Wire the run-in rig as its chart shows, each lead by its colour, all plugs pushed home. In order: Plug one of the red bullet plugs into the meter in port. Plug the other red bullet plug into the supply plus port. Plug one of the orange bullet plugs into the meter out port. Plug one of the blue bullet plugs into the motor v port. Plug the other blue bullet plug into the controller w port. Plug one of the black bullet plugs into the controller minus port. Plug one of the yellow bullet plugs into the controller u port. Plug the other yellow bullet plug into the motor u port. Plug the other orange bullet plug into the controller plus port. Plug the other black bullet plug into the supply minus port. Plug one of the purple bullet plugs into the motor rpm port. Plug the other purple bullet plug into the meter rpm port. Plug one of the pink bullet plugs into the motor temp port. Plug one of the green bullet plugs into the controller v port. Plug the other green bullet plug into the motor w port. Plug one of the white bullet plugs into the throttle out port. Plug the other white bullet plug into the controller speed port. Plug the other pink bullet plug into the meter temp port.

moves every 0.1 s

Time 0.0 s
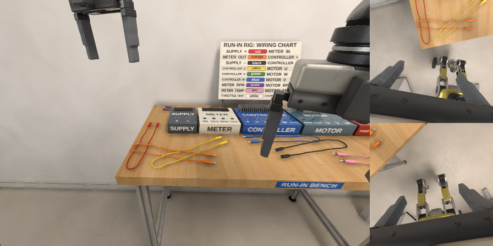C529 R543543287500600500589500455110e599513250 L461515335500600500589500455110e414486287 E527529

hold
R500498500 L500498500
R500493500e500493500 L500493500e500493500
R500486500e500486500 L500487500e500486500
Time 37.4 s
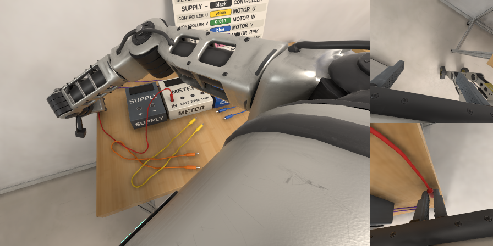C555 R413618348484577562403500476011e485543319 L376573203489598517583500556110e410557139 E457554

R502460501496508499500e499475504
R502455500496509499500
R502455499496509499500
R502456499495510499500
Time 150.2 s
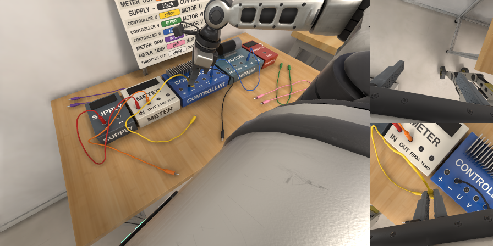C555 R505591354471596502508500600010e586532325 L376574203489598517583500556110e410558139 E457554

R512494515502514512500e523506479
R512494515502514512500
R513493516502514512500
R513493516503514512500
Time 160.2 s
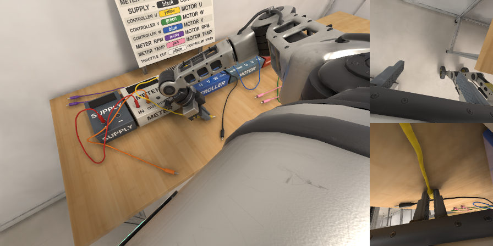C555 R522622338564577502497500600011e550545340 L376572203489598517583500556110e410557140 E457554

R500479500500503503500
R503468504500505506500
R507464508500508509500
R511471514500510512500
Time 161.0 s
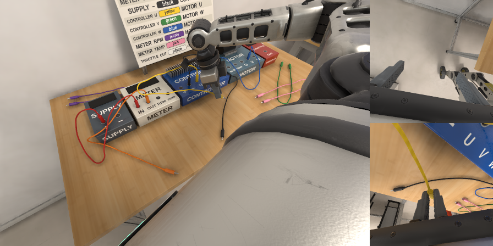C555 R530603348538592491521500598010e576535331 L376572203489598517583500556110e410557140 E457554

R517489523504512514500
R517488524505512514500
R517489524506512514500
R517490524506512514500
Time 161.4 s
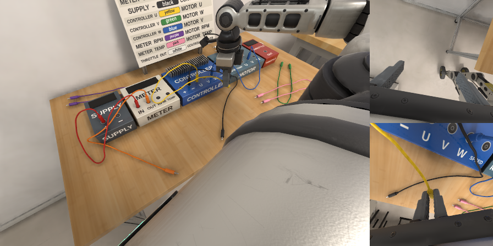C555 R539597359514599494541500591010e588533322 L376572203489598517583500556110e410557140 E457554

R518490525507513513500
R518490526507513513500
R518490526508512513500
R519491526509512512500
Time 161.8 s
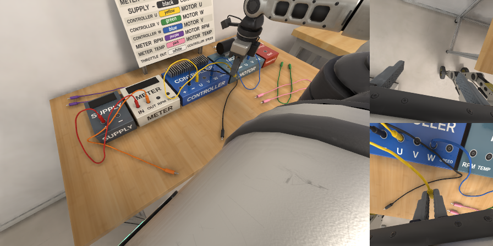C555 R547593370494600504557500582010e596532314 L376572203489598517583500556110e410557140 E457554

R520491526509512512500
R520492528509512512500e510504485 Le500499500
R520492528510512511500
R521493528511513510500
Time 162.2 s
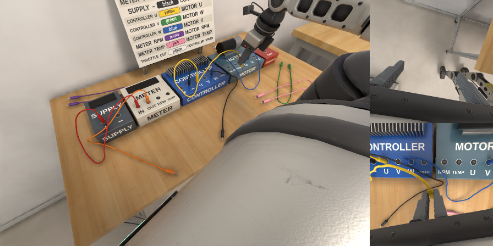C555 R555590382479596521571500571010e600533308 L376572203489598517583500556110e410557139 E457554

R522493528511513510500
R521492528512512510500
R522492529512512509500
R522492529512512508500
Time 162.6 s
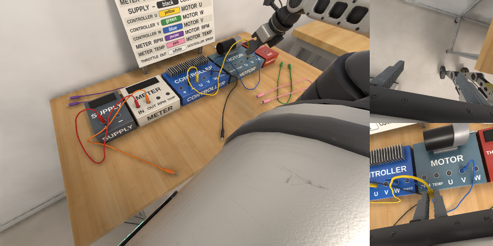C555 R565587394472587541583500556010e603533304 L376572203489598517583500556110e410557140 E457554

R521492529513512508500
R515492529513512507500e501507496
R508493530513512507500e499504501
R498502529513512506500e496502506
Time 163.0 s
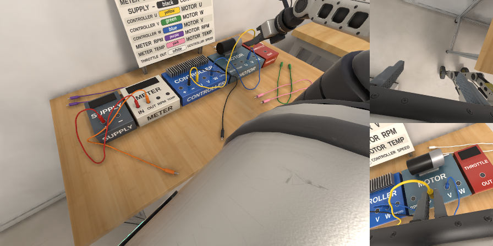C555 R570584407473574561591500541010e603535303 L376572203489598517583500556110e410557140 E457554

R492514524512511504500e494499511
R492527514509508503500
R496538504505504502500
R500535500503502501500
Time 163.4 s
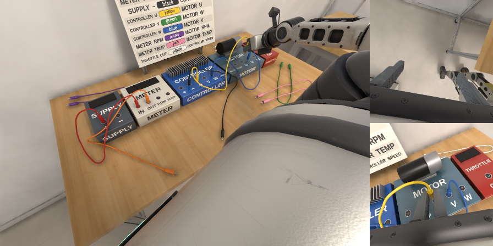C555 R568594412476566571595500532010e601534308 L376573203489598517583500556110e410557139 E457554

R500525500502502501500
R500513499
hold
hold
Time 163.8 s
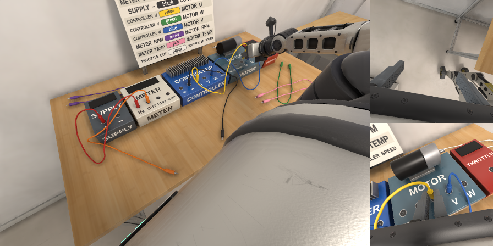C555 R568601412477564573595500530010e599534310 L376573203489598517583500556110e410557139 E457554

hold
hold
R500502502
R500504503
R500505502
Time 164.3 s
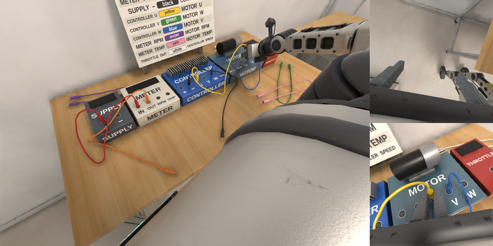C555 R568602413477564573595500530010e599534311 L376572203489598517583500556110e410557139 E457554

R500505500
R500505500
R500506500
R500506500
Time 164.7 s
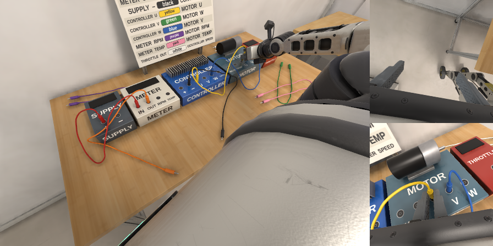C555 R568604413477564573595500530010e598534312 L376573203489598517583500556110e410557140 E457554

R500508500
R500508500
R500508500
R500510500
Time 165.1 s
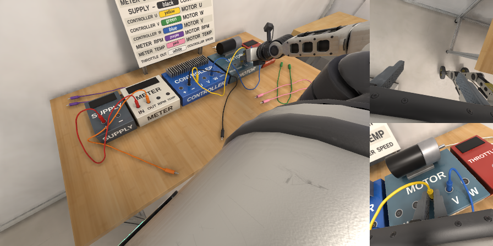C555 R568605413477563574595500530010e597534313 L376573203489598517583500556110e410557140 E457554

R500512500
R500512500
R500512500
R500515500
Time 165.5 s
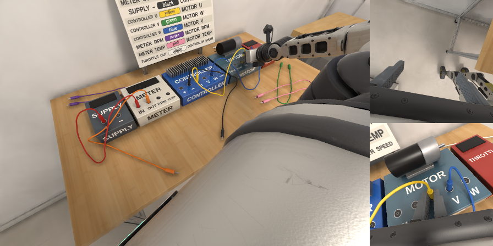C555 R568606414476562575595500530011e597534314 L376573203489598517583499556110e410557140 E457554

R500517499
R500503501498500499500
hold
hold
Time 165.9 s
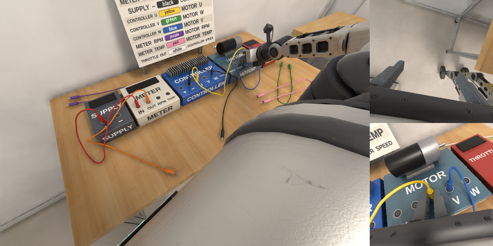C555 R568606413476563574595500530011e597534313 L376573203489598517583500556110e410557140 E457554

hold
hold
hold
R500501501500500500500
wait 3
R500500500
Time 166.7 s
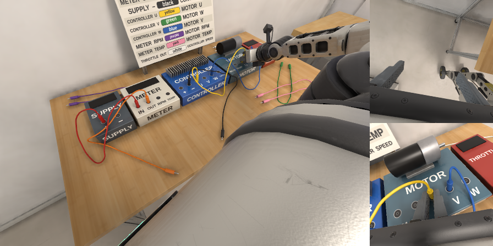C555 R568606413477563574595500530010e597534313 L376572203489598517583500556110e410557140 E457554

hold
hold
hold
R500500500500500500514
hold
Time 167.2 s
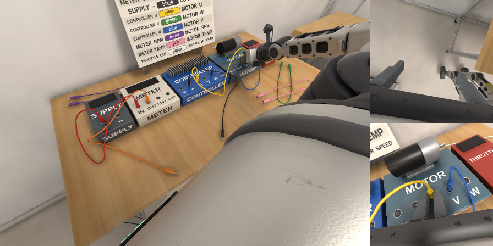C555 R568606413477563574595500530012e597534313 L376572203489598517583500556110e410557139 E457554

hold
hold
hold
R502495494498500499500
R504487487
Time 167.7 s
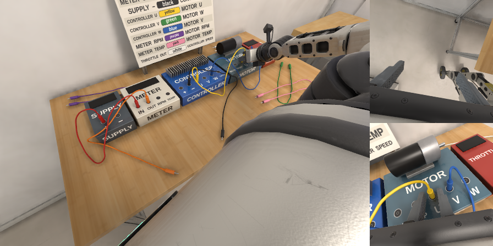C555 R568606412477564573595500530024e598534312 L376572203489598516583500556110e410557139 E457554

R502478478497499499500
R496474470496497499500
R484478464492495497500
R472485460487492495500
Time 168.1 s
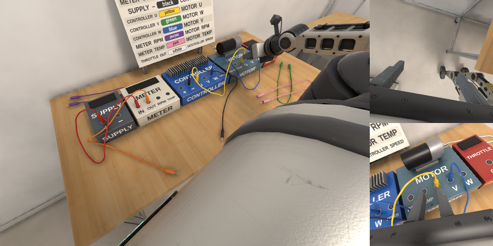C555 R566596400476569568594500534024e605533300 L376572203489598517583500556110e410557140 E457554

R466488459485491494500e504497492
R465489459484490494500e502500497
R465491458484490493500
R465493457485490493500
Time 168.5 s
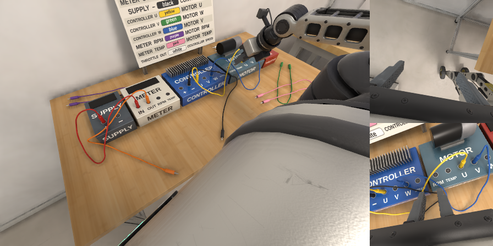C555 R552591383475584548589500546024e606532298 L376573203489598517583500556110e410557139 E457554

R465496457485490492500
R464497456485490491500
R464500455486490491500
R464503455486491491500
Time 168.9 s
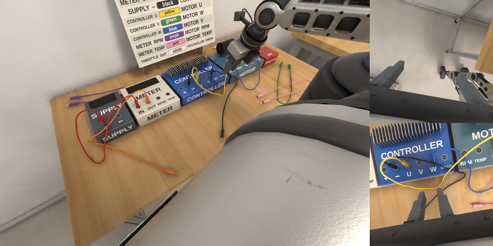C555 R539589366481594529582500557024e603530304 L376573203489598516583500556110e410557139 E457554

R465506455487491491500
R466507456487491490500
R467509456488491490500
R466509457489491490500
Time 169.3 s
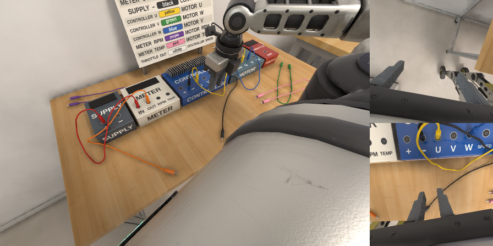C555 R523592345494600507573500568024e594531317 L376573203489598516583500556110e410557139 E457554

R467509456489491490500
R467509457489491489500
R467509457489491489500e448507535
R467508458490492489500e443506531
